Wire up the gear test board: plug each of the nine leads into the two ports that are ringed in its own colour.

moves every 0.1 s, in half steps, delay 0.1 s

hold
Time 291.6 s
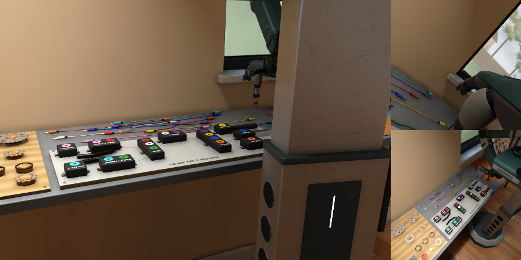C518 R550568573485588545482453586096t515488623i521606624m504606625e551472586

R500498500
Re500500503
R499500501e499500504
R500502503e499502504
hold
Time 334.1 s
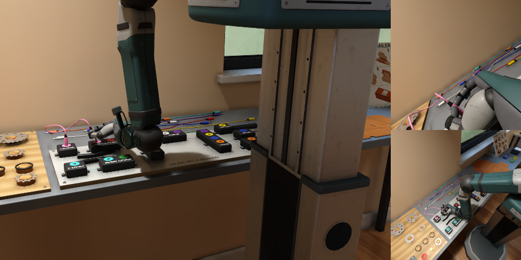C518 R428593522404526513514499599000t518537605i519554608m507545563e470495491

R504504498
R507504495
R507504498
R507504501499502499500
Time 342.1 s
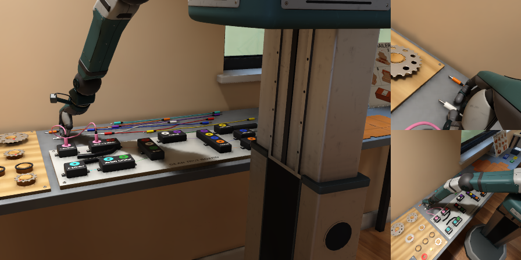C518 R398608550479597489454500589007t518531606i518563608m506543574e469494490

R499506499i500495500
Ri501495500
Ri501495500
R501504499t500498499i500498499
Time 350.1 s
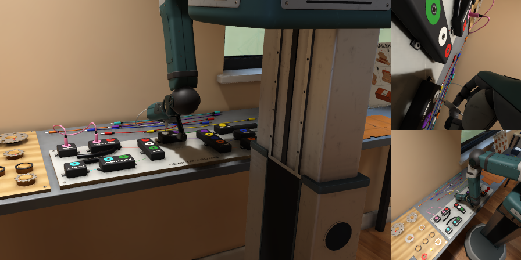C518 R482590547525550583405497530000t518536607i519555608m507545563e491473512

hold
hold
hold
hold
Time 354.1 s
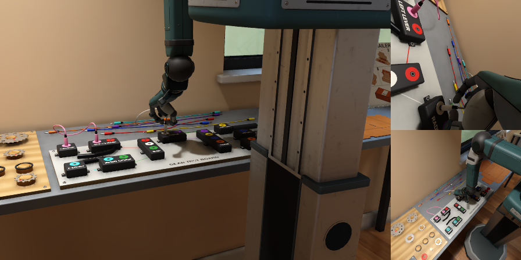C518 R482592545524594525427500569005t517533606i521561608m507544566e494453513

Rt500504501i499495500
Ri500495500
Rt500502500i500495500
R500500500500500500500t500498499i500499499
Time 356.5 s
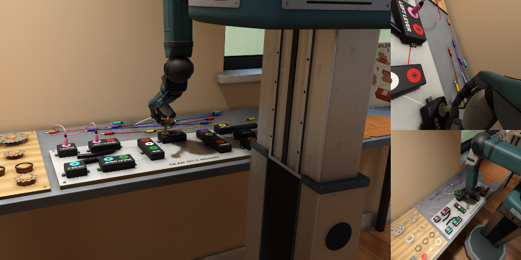C518 R481593544523594525427500569000t518536605i519556607m507543570e493453513

R499492499t500497501i499504501m499500502
Rt500499500i500501500m499500502
Ri500499500m500500502
Rm500501502
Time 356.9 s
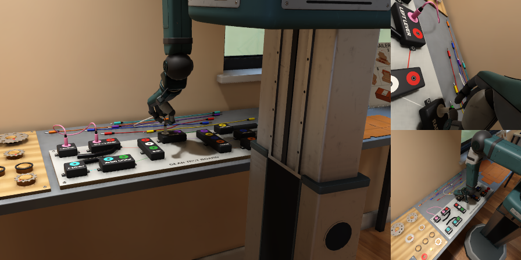C518 R481591544523594525427500568005t518532607i518562608m506543573e493452512

R500496500t500498500i500501500
R496480502
R494466510499502501500t500499500
R495476541498512506500
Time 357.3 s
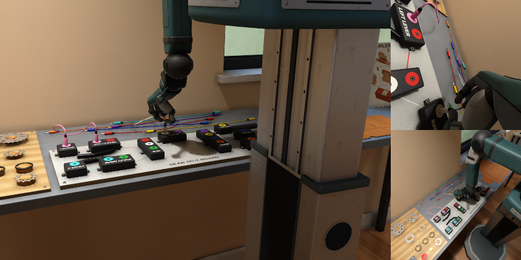C518 R480589544523594525427500568007t518531606i518563608m506544574e493449512

R502498574495522512500
R506512602495528514500
R509518614494530516500
R509520617494530516500
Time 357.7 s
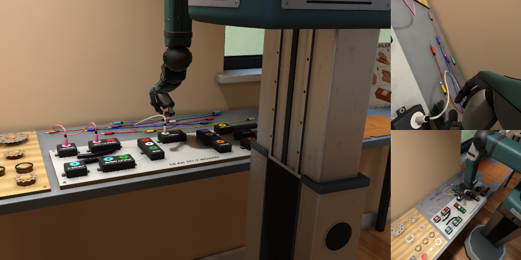C518 R481589560518597518439497579007t518531606i518563608m506544574e498452514

R510518618495530517500
R510518613497528516500
R509518604497526516500
R508518590498522514500
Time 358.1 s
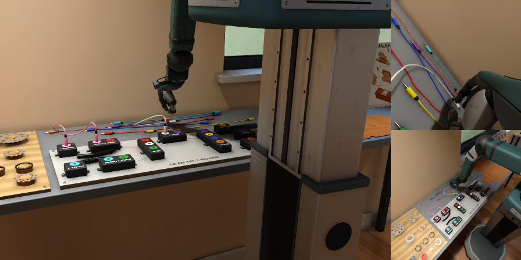C518 R482593584510599511457495590007t518531606i518563608m506544574e503464517

R508518576499518510500
R505520561499512507500
R503520545500508506500
R503514524
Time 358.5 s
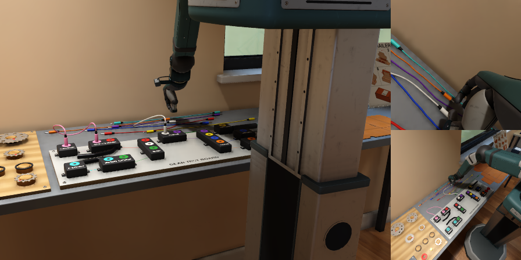C518 R483596598505600508468494595007t518531606i518563608m506544574e505474516

hold
R500500500
hold
R499504499
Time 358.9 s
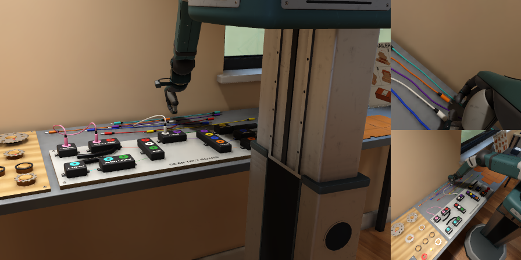C518 R483598601504600508470493595007t518531606i518563608m506544574e506479516

R499520499500496497500
R499536499501494496500
R499542499
R500540500501496499500
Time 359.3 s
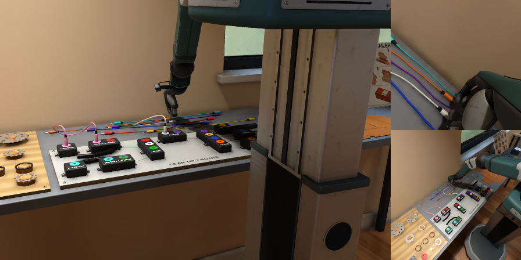C518 R483603601505599509467493594007t518531606i518563608m506544574e506487514

R500532500501498499500
R500522500t500505500i500495500
R499510501
Ri500496500
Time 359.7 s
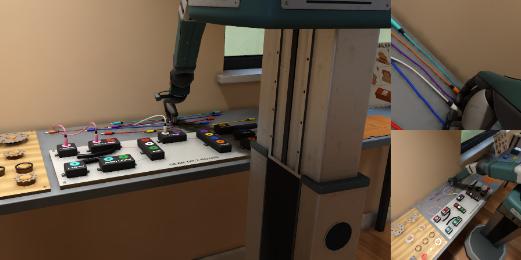C518 R483608601506599510466493594004t518533606i518561607m506544574e507494512

R500504500i501495500
Rt500501500
R501504496t500501500i500495500
Rt500501498i500497498
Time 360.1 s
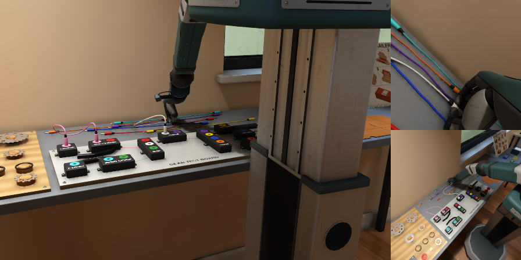C518 R483608601506599510467493594000t518536607i519557608m506544574e507494512

Rt501510494i502490494m500500497
Rt502517489i503484489
Rt503518489i504483489m500500497
R500502497m500500497
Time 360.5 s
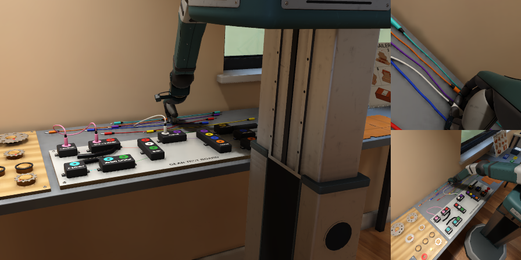C518 R483609601506599510467493594000t518538605i519556607m506544572e507494512

R500498497i503483489m500500497
R501490499m500500497
R501482499m500500497
R500476500
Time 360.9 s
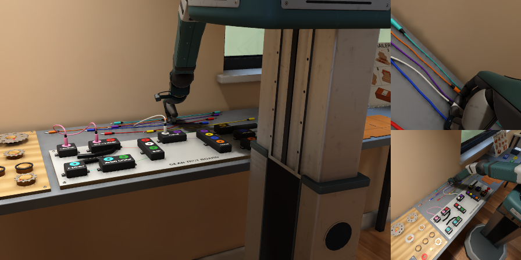C518 R483607601506599510466493594000t518538605i519555607m506544568e506490513

R498460496500502503500t502517490m500500497
R498442490502506504500
R497418479504510511500i504482488m500500497
R496408465505516518500
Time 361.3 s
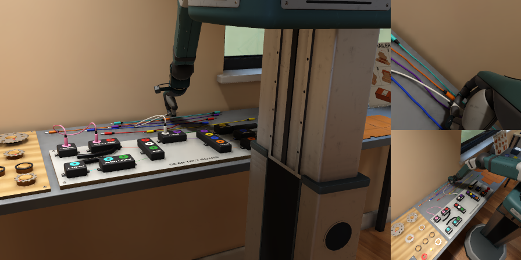C518 R482598599503599511469491595000t518538605i519555607m506544565e505474516

R492410440508526531500
R490426414510532540500m500501499
R488452396510534549500
R486476389510534555500
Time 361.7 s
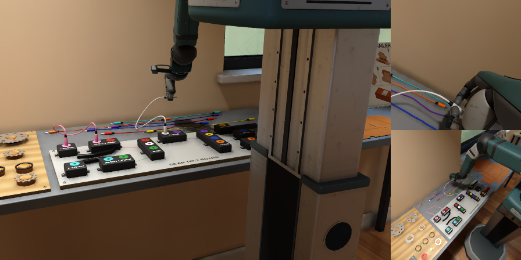C518 R480580586483597519491480598000t518538605i519555608m506544563e503453516

R483494386511530557500
R482502385509528559500
R482506385508524560500
R482506385507520562500
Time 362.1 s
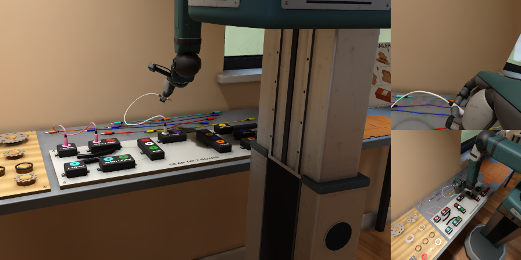C518 R476578563451581532522476595000t518538605i519555608m506545563e499457515

R482508385505516563500
R479508385503512566500
R479514388503508566500
R482522391500502564500
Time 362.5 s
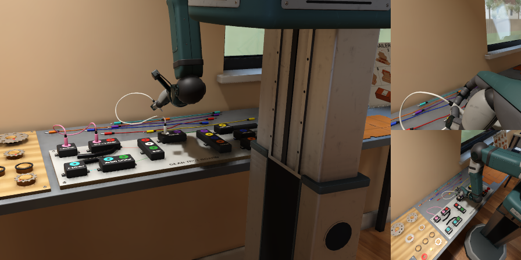C518 R472577540424551541540488591000t518538605i519555608m506545563e492474512

R484538409499498552500
R487554430498496538500
R492558455499496523500
R494552473499498510500
